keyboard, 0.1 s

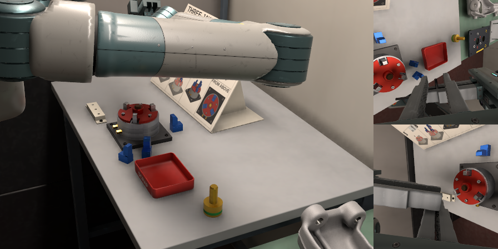R -128 510 1257, -33 64 69, 11 75 -65, 4. L -91 488 1251, 10 76 -65, 33 -64 -70, 32. Base. Camera 735, 1 48 88, 100 -1 0

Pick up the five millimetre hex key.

R> f1 w1 k1 e1 j1 x4 L> r2 w2
